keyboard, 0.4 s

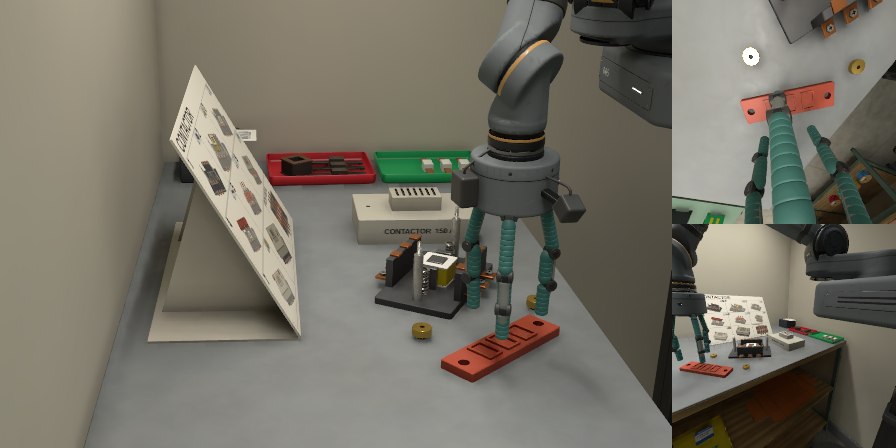R 211 512 1049, 2 100 1, 24 -2 97, 80. Base. Camera 1427, 0 36 93, 100 -1 0

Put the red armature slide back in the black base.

> a1 f16 e2 j1
